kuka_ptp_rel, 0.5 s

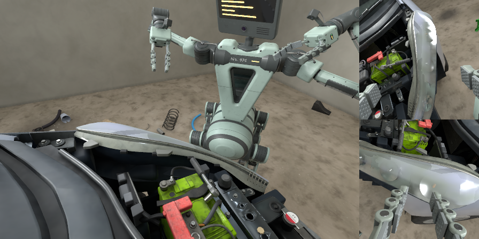R joints 64 115 -28 136 -62 59 -1, 408 -304 1007, 68 29 -67, 51 -85 16, 37. L joints 63 61 6 143 -67 88 17, 335 138 1066, 53 -68 -50, -84 -51 -20, 116. Torso joints 228. Camera 1081 26 1265, -77 -28 -57, -35 94 1

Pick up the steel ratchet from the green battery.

R: PTP_REL {A1 -16.52, A2 -12.82, A3 17.78, A4 1.65, A5 -13.04, A6 7.16, A7 13.60}
L: PTP_REL {A1 0.86, A2 0.09, A3 -0.55, A4 -0.24, A5 0.17, A6 0.01, A7 0.17}
SET_torso({t1 -1.9})
